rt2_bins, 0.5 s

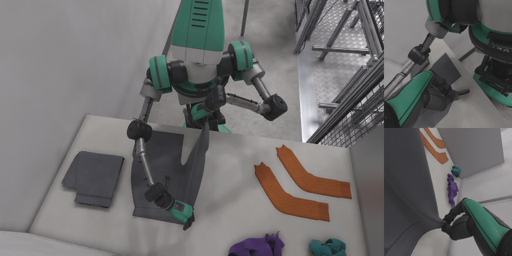R 715 -200 941, 41 -6 -91, 33 94 9, 1, tips 15 35 125, 22 51 126, 8 51 127, -12 47 122, -28 49 109. L 310 -38 1085, 6 17 -98, 35 92 18, 0, tips 16 -40 124, 22 -53 126, 4 -54 126, -13 -48 122, -28 -49 110. Base. Camera 840 -117 1950, -50 2 -87, 17 98 -8

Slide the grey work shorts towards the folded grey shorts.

0 128 128 129 127 128 130 255 128 128 128 128 128 128 128 128 128 128 128 128 128 128 128 127 127 134 128 128 128 255 128 128 128 128 128 128 128 128 128 128 128 128 128 128 128 128 128 128
